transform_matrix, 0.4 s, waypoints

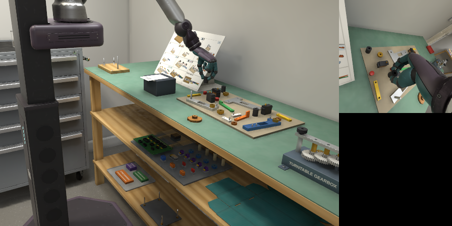R 595 -154 956, 0 0 -100, 65 -76 0, 14, tips 15 32 124, 23 62 126, 6 60 125, -10 42 56, -22 42 51. Base. Camera -315 -1199 1301, 53 77 -36, 83 -55 4
matrix: 0.759 0.652 0.003 0.595 0.652 -0.759 -0.002 -0.154 0.001 0.003 -1.000 0.956; gripper: 0.014; thumb: 0.015 0.032 0.124; index: 0.023 0.062 0.126; middle: 0.006 0.060 0.125; ring: -0.010 0.042 0.056; little: -0.022 0.042 0.051
base: 0.000 0.000 0.000

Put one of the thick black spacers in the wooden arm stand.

matrix: 0.654 0.756 0.002 0.579 0.756 -0.654 0.006 -0.082 0.006 -0.002 -1.000 1.027; gripper: 0.001; thumb: 0.016 0.043 0.121; index: 0.023 0.055 0.124; middle: 0.005 0.056 0.123; ring: -0.010 0.043 0.056; little: -0.021 0.041 0.052
